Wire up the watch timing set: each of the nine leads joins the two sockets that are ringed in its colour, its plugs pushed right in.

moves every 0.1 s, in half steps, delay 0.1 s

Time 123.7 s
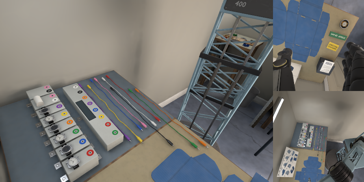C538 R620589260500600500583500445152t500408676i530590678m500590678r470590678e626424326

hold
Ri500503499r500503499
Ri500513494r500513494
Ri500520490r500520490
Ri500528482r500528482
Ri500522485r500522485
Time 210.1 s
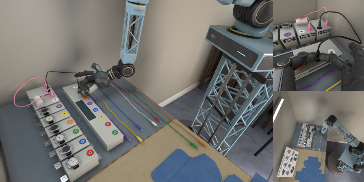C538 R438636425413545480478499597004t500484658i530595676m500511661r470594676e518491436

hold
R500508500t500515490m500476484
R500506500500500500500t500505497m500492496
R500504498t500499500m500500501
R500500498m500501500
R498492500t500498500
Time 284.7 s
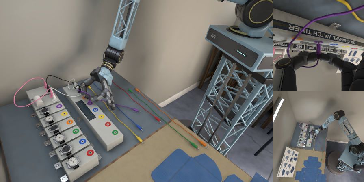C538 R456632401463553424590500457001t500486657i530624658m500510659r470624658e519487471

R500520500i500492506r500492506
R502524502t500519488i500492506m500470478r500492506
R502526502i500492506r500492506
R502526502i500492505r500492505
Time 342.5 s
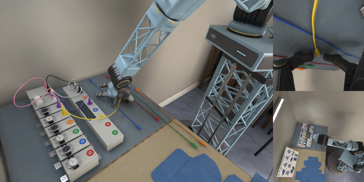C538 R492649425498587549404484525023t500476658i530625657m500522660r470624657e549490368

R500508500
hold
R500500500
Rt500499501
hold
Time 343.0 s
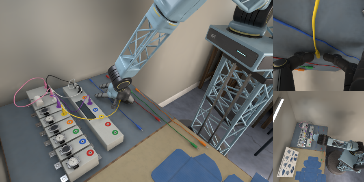C538 R492650425498587549404484525023t500476657i530625657m500522660r470624657e549491368

hold
Rt500499501
hold
Rt500502501m500497500
Rt500505500m500495500
R500502502
R500504502t500504500m500495500
Rt500503500m500495500
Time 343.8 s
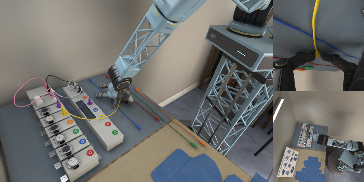C538 R492650425498587549404484525015t500480657i530625657m500518660r470624657e549491368

Rm500495500
R498504500t500503500m500495500
Rt500503500m500495500
Rt500503501m500495500
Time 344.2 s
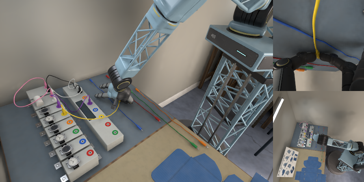C538 R492650425498587549404484525007t500483657i530625657m500513660r470624657e549491368

Rt500499500m500498499
Rt500501499i500498502m500495496r500497503
R500500502t500502498i500496504m500494495r500494505
R502490500t500504499i500495504m500492496r500493506
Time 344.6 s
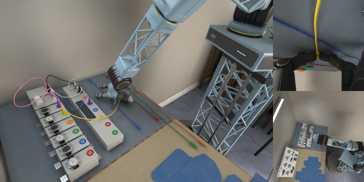C538 R492650425498587549404484525005t500483657i530624658m500511660r470623658e549491368

R502478500
R500462500t500505498i500496503m500492497r500494504
R498448500496504504500t500506497i500493505m500491496r500494504
R498432498486510512500t500507496i500492506m500490495r500493505e513418528
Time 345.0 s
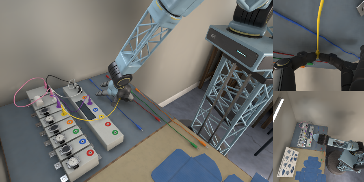C538 R492645425498587548404484525004t500483658i530619662m500510660r470615664e550487368

R498422496473514519500t500508496i500492506m500489494r500493505e511390552
R496424490465518525500i500492505m500488494r500492505
R494434484463520527500t500509495i500493504m500487493
R493444474461522527500i500495503r500495503
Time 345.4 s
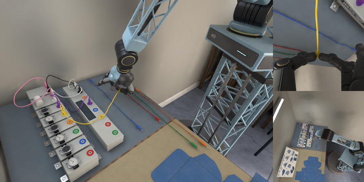C538 R491630423488594532411476539004t500483658i530608669m500510661r470607670e552467378

R493452468461522529500t500510494i500495503m500486491r500497502
R489462464461520529500i500497502m500485491r500498501
R489470460463520527500t500511494i500499500r500500499
R487476456461520527500i500502499m500484490r500502499e475464613
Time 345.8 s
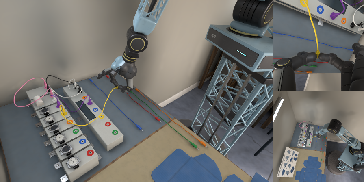C538 R489621415471595509424471558004t500483658i530603672m500510661r470603672e551448399

R487482452459520529500t500512493i500503498m500483490r500504498e469480609
R487486448459520529500i500503498m500482489e463498603
R485490448459522529500t500512492e458514591
R485494446459522529500t500513492m500481488
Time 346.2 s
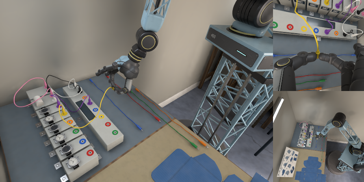C538 R486616405452587491440475576004t500483658i530606670m500511661r470606670e547443419

R485498444459520531500
R484504442459520531500t500514491i500500501m500480486r500499500
R482514439459520531500e441580518
R481532447459520531500i500498501m500478486r500499501e440602480
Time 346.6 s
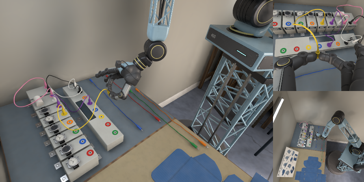C538 R482615393433571478457487589004t500483658i530607670m500511661r470606671e537451429

R481552455461518529500e441620452
R477566463467514523500t500515490i500499500m500477485r500498501e445626457
R473568471478510517500i500499501m500476484
R475550477488506510500t500516489i500498501m500476483r500498501
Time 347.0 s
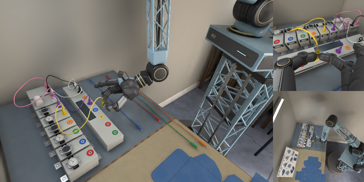C538 R476625385419552473469502595004t500483658i530605671m500511661r470604672e526472423

R480528481
R488512488t500517488i500497501m500475482r500498501
Rt500516489i500496502m500476484r500496502
Rt500513492i500492504m500481488r500493504
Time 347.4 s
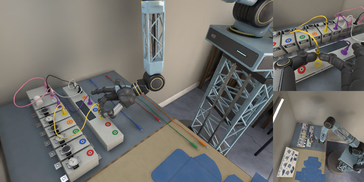C538 R473630382417548472471505596004t500483658i530602672m500511661r470602672e523483421

Rt500511493m500484490r500493504
hold
R502502500500500502500r500497501
R510508502504500508500
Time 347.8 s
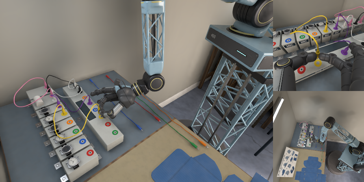C538 R473630382417548472471505596004t500483658i530595676m500511661r470596676e523483421

R516514504508500510500
R514514504506500508500t500512492m500483489
R506510502m500484490r500499500
R500508502t500511493
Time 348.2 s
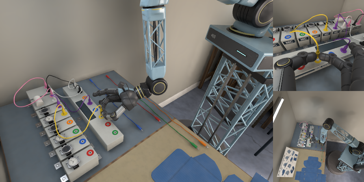C538 R475632383414544474471500596004t500483658i530595676m500511661r470595676e522487418

R500508500
R500508500r500501500
R500506500
hold
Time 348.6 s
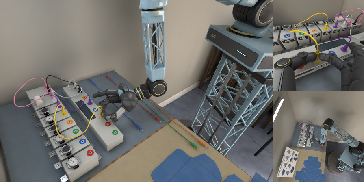C538 R475634383414544474471500596004t500483658i530595676m500511661r470594676e521490418

hold
hold
R500504500
R500506500
R500508500
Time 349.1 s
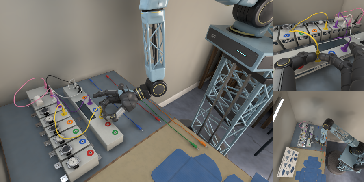C538 R475634383414544474471500596004t500483658i530595676m500511661r470595676e521490418

R500508500t500513491m500481488
Rt500515490m500478486
R500504500t500517488m500475483
Rt500519487m500472480
